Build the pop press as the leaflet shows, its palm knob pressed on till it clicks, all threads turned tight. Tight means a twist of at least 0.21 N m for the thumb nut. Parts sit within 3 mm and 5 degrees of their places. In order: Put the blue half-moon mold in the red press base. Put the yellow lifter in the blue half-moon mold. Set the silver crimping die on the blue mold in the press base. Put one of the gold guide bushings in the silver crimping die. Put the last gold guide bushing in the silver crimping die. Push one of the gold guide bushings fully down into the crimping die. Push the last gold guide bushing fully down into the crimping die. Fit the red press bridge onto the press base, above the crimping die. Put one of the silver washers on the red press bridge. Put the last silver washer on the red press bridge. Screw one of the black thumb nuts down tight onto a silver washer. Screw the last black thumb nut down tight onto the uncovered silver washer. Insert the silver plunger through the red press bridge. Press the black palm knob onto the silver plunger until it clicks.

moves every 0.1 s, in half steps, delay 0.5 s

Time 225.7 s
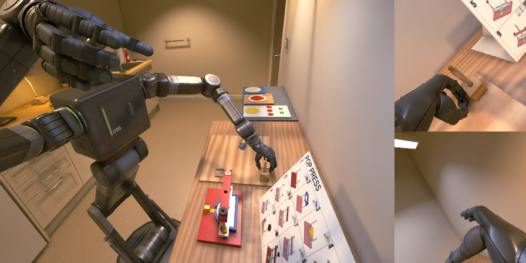C530 R478511320591539489496482402096t515488623i521606624m504606625r487607622l472604602e387547312 L563675446500600500411500546024t515473624i524435626m506434626r490460564l479461558e507590519

L498494500t502489497l500500498
L498488500r500499498l500499498
L498476500
L498462502i499507498m500505498r500499499l500499499
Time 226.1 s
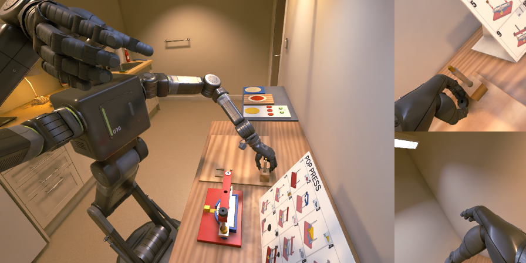C530 R478511320591539489496482402096t515488623i521606624m504606625r487607622l472604602e387547312 L563675446500600500411500546024t514474624i524436625m506435625r490460560l479460555e507590519

L498456502t501489497r499499499l500499499
L498456502t501488497
L498468500e502480504
L500480500r500499499
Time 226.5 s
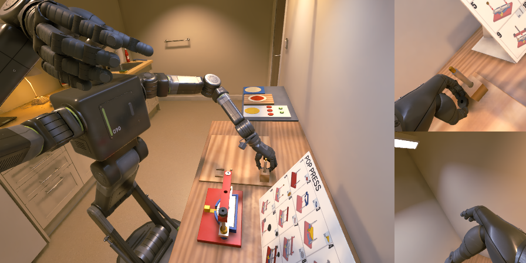C530 R478511320591539489496482402096t515488623i521606624m504606625r487607622l472604602e387547312 L563674446500600500411500546023t515473624i524435625m506435625r490459558l479459552e507590519

Lt501487497m500506498
Lr500499499
hold
hold
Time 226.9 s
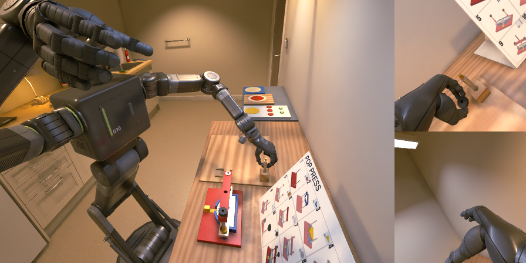C530 R478511320591539489496481402096t515488623i521606624m504606625r487607622l472604602e387547312 L563666446500600500411500546023t515473624i524436625m506435625r490458557l478458551e506587521

hold
L498474500
L498448500
L496422500500496498500
L490412498500490500500
L475408485500478500500
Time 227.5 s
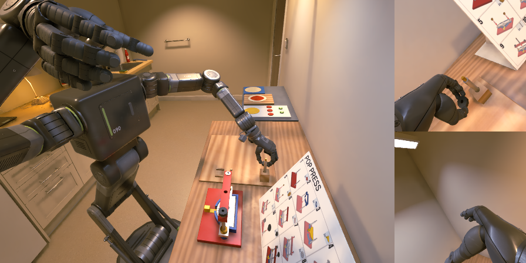C530 R478511320591539489496482402096t515488623i521606624m504606625r487607622l472604602e387547312 L563665446500600500411500546023t515473624i524436625m507435625r490457556l478458551e507585521

L455414470500470500500
L434430455500464500500e515478473
L420446447502462500500e522480459
L412460441502462500500
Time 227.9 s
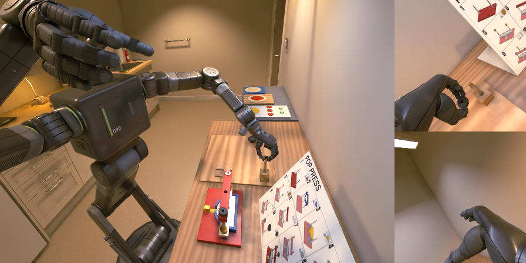C530 R478511320591539489496482402096t515488623i521606624m504606625r487607622l472604602e387547312 L563655446500600500410500544023t515473624i524436625m507435625r490457556l478458551e506582523

L408470438502462500500
L408480440500462502500
L406486438500462502500e526504403
L406492438500462502500e522504395
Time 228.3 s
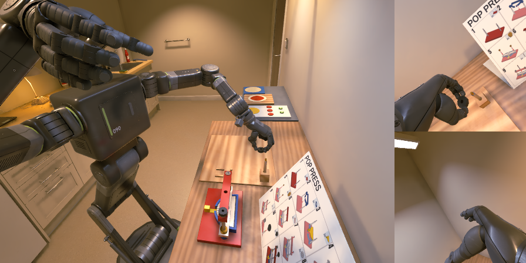C530 R478511320591539489496481402096t515488623i521606624m504606625r487607622l472604602e387547312 L554640440500600499403500525023t515473624i524436625m507435625r490457556l478458551e507577523

L406494438500462500500e515508382
L414502447500466500500e508498392
L430508457500472500500t502487497i499508498e502480404
L459520474500482500500e499478434
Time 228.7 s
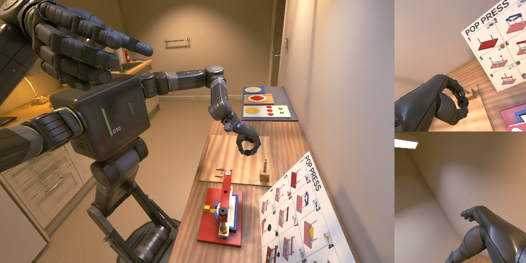C530 R478511320591539489496482402096t515488623i521606624m504606625r487607622l472604602e387547312 L536634428500600500400500499023t515473624i524436625m507435625r490457556l478458551e512576510

L480528489e497484462
L496524502500498502500e499492486
hold
hold
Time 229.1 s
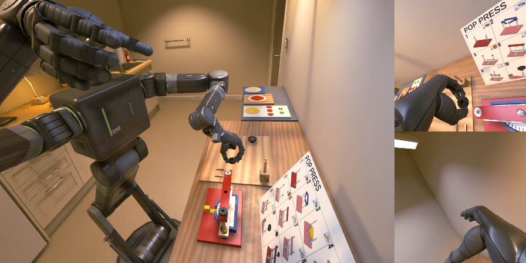C530 R478511320591539489496482402096t515488623i521606624m504606625r487607622l472604602e387547312 L519634417500600500403500475023t515473624i524436625m507435625r490457556l478458551e515577489

L500496502500500500500
hold
L498502500
L498510500
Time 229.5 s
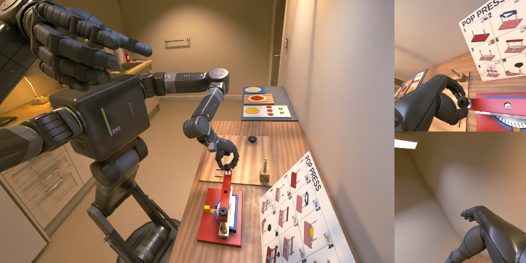C530 R477511320591539489496482402096t515488623i521606624m504606625r487607622l472604602e387547312 L515639414500600500405500470023t515474624i525436625m507435625r490457556l478458551e515573479

L500514502
L500514502
L500508502
hold
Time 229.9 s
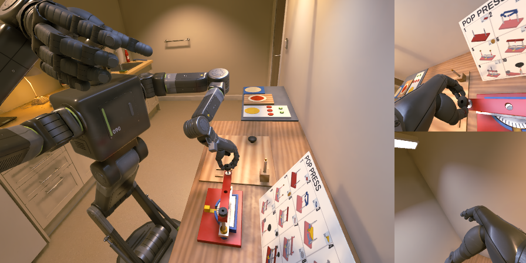C530 R477511320591539489496482402096t515488623i521606624m504606625r487607622l472604602e387547312 L515639414500600500405500469023t515474624i525436625m507435625r490457556l478458551e515573479

hold
hold
hold
hold
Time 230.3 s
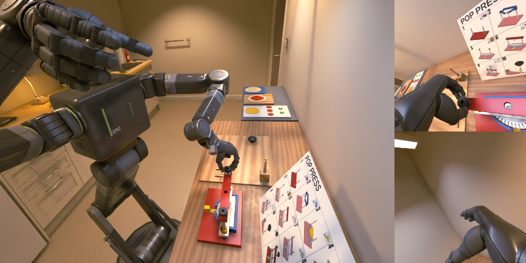C530 R478511320591539489496482402096t515488623i521606624m504606625r487607622l472604602e387547312 L515641414500600500405500469023t515474624i525436625m507435625r490457556l478458551e515575479

L498500504
L498500506
hold
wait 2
L498500504500516500500
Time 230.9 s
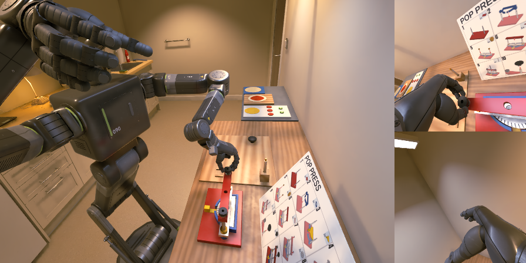C530 R478511320591539489496482402096t515488623i521606624m504606625r487607622l472604602e387547312 L515642414500600500405500469023t515473624i525436625m507435625r490457556l478458551e515575479

L498500504500536500500
L498498504500570500500e504480560
L498498504500596500500
L498498504500616500500i498509498m499505499e496472608
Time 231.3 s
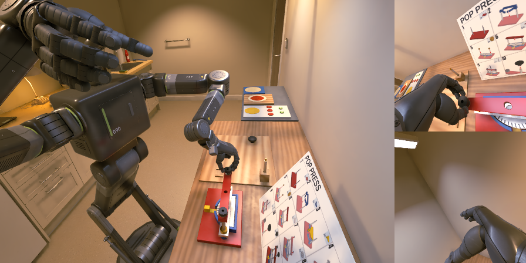C530 R478511320591539489496482402096t515488623i521606624m504606625r487607622l472604602e387547312 L515642414500600500405500469023t516473624i525436625m507435625r490457556l478458551e515575479

L498498504500620500500
L498498504500616500500e484474599
L498498504500610502500
L498498504498596502500e486456547
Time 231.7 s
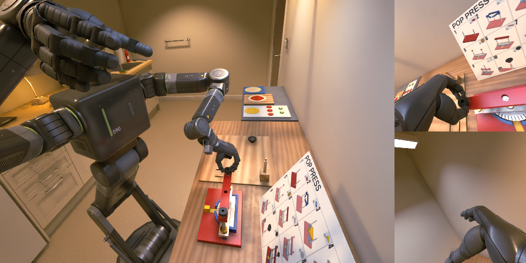C530 R478511320591539489496482402096t515488623i521606624m504606625r487607622l472604602e387547312 L515642414500600500400500491023t517473624i525435625m507435625r490457556l478458551e515574484

L498500504498578502500
L498498504498566500500
L498498504498558500500t499489497i498510497
L498494504498540500500
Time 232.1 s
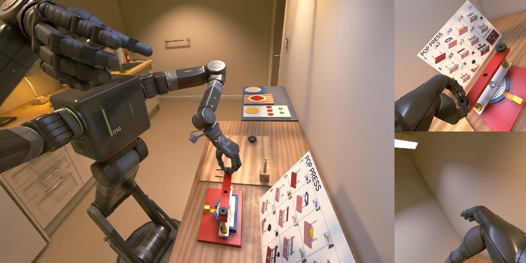C530 R477511320591539489496482402096t515488623i521606624m504606625r487607622l472604602e387547312 L515642414500600501417500556023t517472624i524435626m506435626r490457556l478458551e514569504

L498490504
hold
hold
L498498502t499492498i499509498m501505498
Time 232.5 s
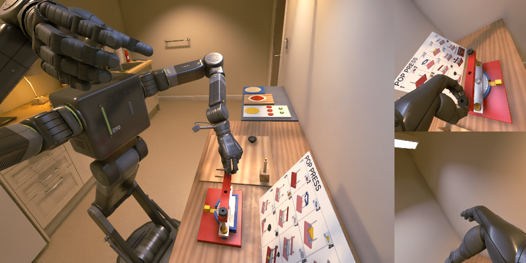C530 R478511320591539489496482402096t515488623i521606624m504606625r487607622l472604602e387546312 L515642414500600501469499595023t517472624i524434626m506435626r490457556l478458551e512561509

L496504502t499497499i499503499m500502499e502514502
L496504502500496500500t500501500i500499500m500499500e502520504
L496504504500486500500i500498500e500526512
L496504504502462500500t501501500i500498500m500498500e499548514
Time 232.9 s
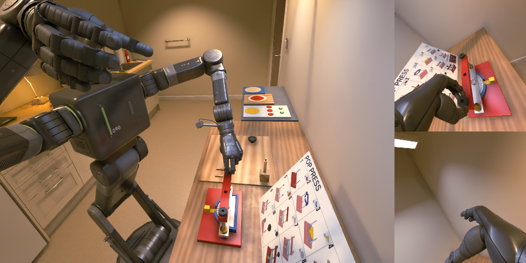C530 R478511320591539489496482402096t515488623i521606624m504606625r487607622l472604602e387546312 L515642414500600500486500599023t516472624i524434626m505434626r490457556l478458551e511559509

Re504504500 L498502502502440500500t501502500i500498500m500498500e499570514
L500496502500424500500t500505500i500494500m500495500r500500501l500500501e500576504
L502496502500406498500t499506500i500493500m500493499r500500503l500502504
L500498502498394498500i500496499m500495499r500501504l500501503
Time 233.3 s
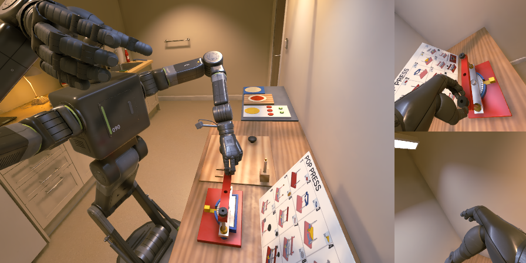C530 R477511320591539489496482402096t515488623i521606624m504606625r487607622l472604602e387546311 L515642414500600500484500599025t516474624i524433626m506433626r490457556l478458551e512561509

L500496498498422498500m501499499r500502506l501502505
L498496498498464498500r500500504l500500503
Lr500499504l500500503
Lr500500502l500500502
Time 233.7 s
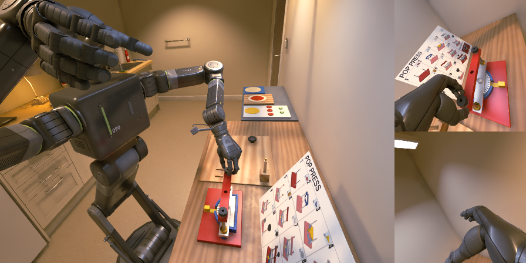C530 R478511320591539489496482402096t515488623i521606624m504606625r487607622l472604602e387546312 L515643415499600501446499584033t516477624i524429626m506428626r490458556l478458552e512572511

L498498504502500500500r500500502
Lr500501501
Lr500501501l501500501
L506500510r500501501
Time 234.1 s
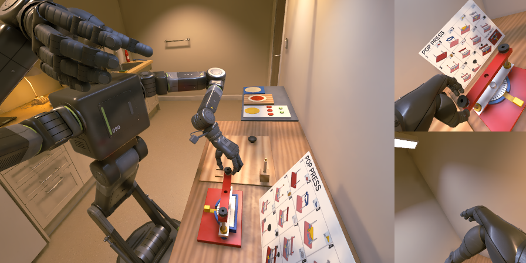C530 R478511320591539489496482402096t515488623i521606624m504606625r487607622l472604602e387547311 L515643414500600499415501553039t516480624i524426625m507425625r490459562l478460557e513578504

L519500529
L518500543
L499498538
L479498513l500501500
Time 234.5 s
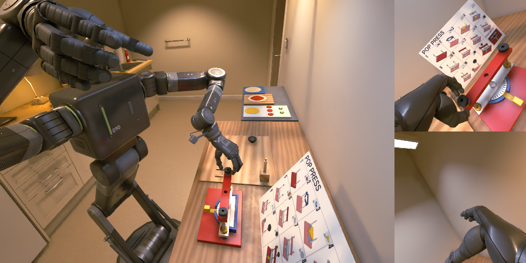C530 R478511320591539489496482402096t515488623i521606624m504606625r487607622l472604602e387546311 L515643414500600500415500553039t516480624i524426625m507426625r490459565l478460558e513578503

L467498481
L466498455
L460500442
L474500445i500506500e512502440
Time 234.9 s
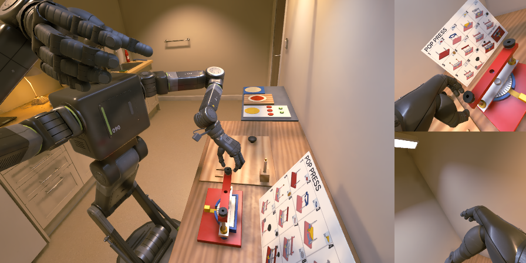C530 R478511320591539489496482402096t515488623i521606624m504606625r487607622l472604602e387547311 L518643420500600500415500553039t516480624i524426625m507426625r490460566l479460559e512578508

L510498456m500504500e508496460
L539496480e502492488
L545498514e497494524
L535498537e494490544
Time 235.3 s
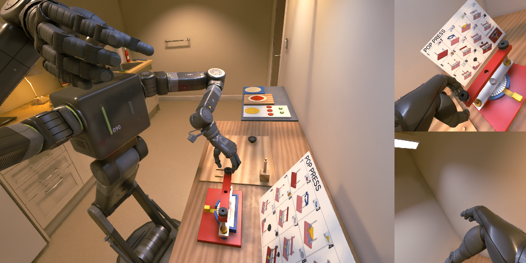C530 R478511320591539489496481402096t515488623i521606624m504606625r487607622l472604602e387546312 L513643416500600500415500553042t516480624i524422625m506424625r490460566l479461559e513579506

L530500549
L518498553t494496500i500499500
L490498552t494493500
L461500530t498497500
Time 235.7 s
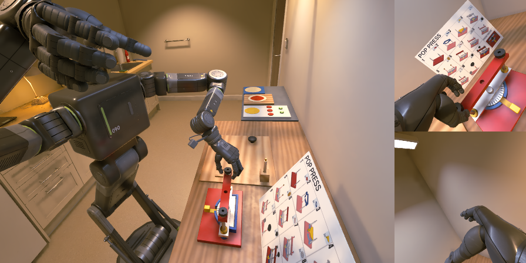C530 R477511319591539489496482402096t515488623i521606624m504606625r487607622l472604602e387547312 L516643409500600501415500553039t515480624i524427625m506426626r490460566l479461559e514579497

L456500494
L460498460t501501500
L460498444i501502500
L474498447i501506500e510504438
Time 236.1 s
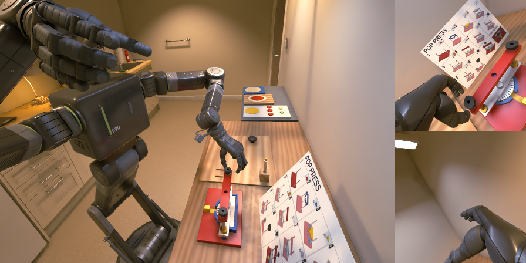C530 R477511320591539489496482402096t515488623i521606624m504606625r487607622l472604602e387547312 L520643417500600500415500553040t515481624i524426625m506426626r490460566l479461559e513578506

L508498456e508496460
L539498480i500501500m501504499e502492488
L546498512e497494520
L535498537e494492546
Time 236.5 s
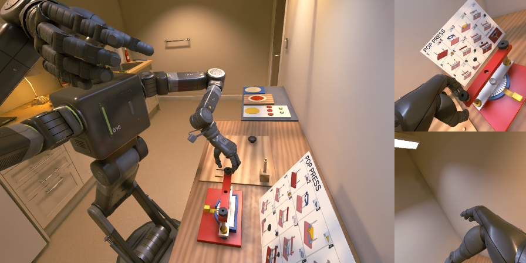C530 R478511320591539489496481402096t515488623i521606624m504606625r487607622l472604602e387547312 L513643416501600500415500553042t514480625i523422626m506425626r490460566l479461559e513579506

L530498549
L518498553
L490498550t495494499
L463500531t498497500
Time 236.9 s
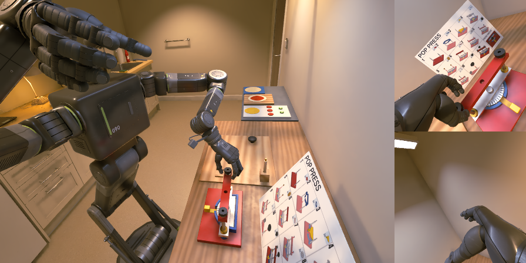C530 R477511319591539489496482402096t515488623i521606624m504606625r487607622l472604602e387546311 L516643409500600501415500553039t515480625i524427626m506426625r490460566l479461559e514579498

L454500494t500499500
L457498462
L458498442e515506431
L474498445i500506499e512500438
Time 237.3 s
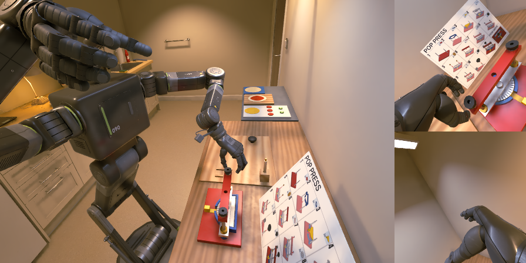C530 R477511320591539489496482402096t515488623i521606624m504606625r487607622l472604602e387547312 L520643417500600500415500553040t515481625i524427626m507427625r490460566l479461559e513578506

L510498456m500504499e508496460
L539498482m500504499
L546498512m500501500
L535498537i500499500
